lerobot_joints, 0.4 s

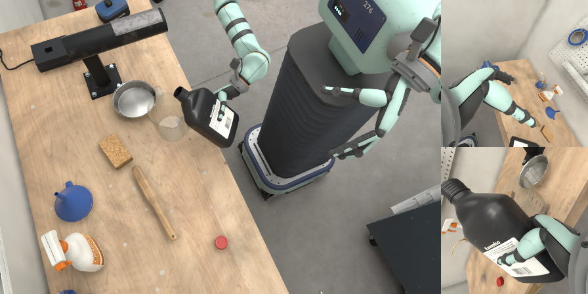R joints 63 30 -83 108 23 -84 -121, 498 45 1059, 66 75 -5, 53 -52 -67, 51, tips 12 3 106, 17 66 105, 3 67 106. L joints 90 96 -37 125 -137 122 -63, 406 306 1438, 78 -41 -47, -20 -88 44, 81, tips 13 10 103, 18 -89 104, 3 -89 105. Torso joints 371. Camera 664 433 1875, -18 -33 -93, -91 41 3
{"right_j1.pos": 63.4, "right_j2.pos": 30.0, "right_j3.pos": -82.8, "right_j4.pos": 107.7, "right_j5.pos": 22.9, "right_j6.pos": -84.2, "right_j7.pos": -121.2, "right_grip.pos": 63, "right_thumb_x.pos": 12.1, "right_thumb_y.pos": 3.3, "right_thumb_z.pos": 105.6, "right_index_x.pos": 17.3, "right_index_y.pos": 66.4, "right_index_z.pos": 105.3, "right_middle_x.pos": 2.8, "right_middle_y.pos": 67.1, "right_middle_z.pos": 105.6, "left_j1.pos": 90.0, "left_j2.pos": 96.2, "left_j3.pos": -36.9, "left_j4.pos": 125.0, "left_j5.pos": -136.7, "left_j6.pos": 122.1, "left_j7.pos": -62.7, "left_grip.pos": 100, "left_thumb_x.pos": 12.7, "left_thumb_y.pos": 10.3, "left_thumb_z.pos": 103.3, "left_index_x.pos": 17.8, "left_index_y.pos": -89.0, "left_index_z.pos": 104.3, "left_middle_x.pos": 3.4, "left_middle_y.pos": -89.5, "left_middle_z.pos": 105.3, "t1.pos": 370.7}

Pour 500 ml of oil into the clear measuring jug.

{"right_j1.pos": 62.2, "right_j2.pos": 34.3, "right_j3.pos": -80.6, "right_j4.pos": 109.4, "right_j5.pos": 28.3, "right_j6.pos": -72.3, "right_j7.pos": -120.1, "right_grip.pos": 44, "right_thumb_x.pos": 18.8, "right_thumb_y.pos": 40.2, "right_thumb_z.pos": 99.6, "right_index_x.pos": 16.2, "right_index_y.pos": 39.2, "right_index_z.pos": 97.4, "right_middle_x.pos": 3.7, "right_middle_y.pos": 54.1, "right_middle_z.pos": 102.6, "left_j1.pos": 90.0, "left_j2.pos": 96.3, "left_j3.pos": -36.8, "left_j4.pos": 125.0, "left_j5.pos": -136.6, "left_j6.pos": 122.2, "left_j7.pos": -62.7, "left_grip.pos": 100, "left_thumb_x.pos": 12.7, "left_thumb_y.pos": 10.2, "left_thumb_z.pos": 103.3, "left_index_x.pos": 17.8, "left_index_y.pos": -89.0, "left_index_z.pos": 104.3, "left_middle_x.pos": 3.4, "left_middle_y.pos": -89.4, "left_middle_z.pos": 105.3, "t1.pos": 370.9}
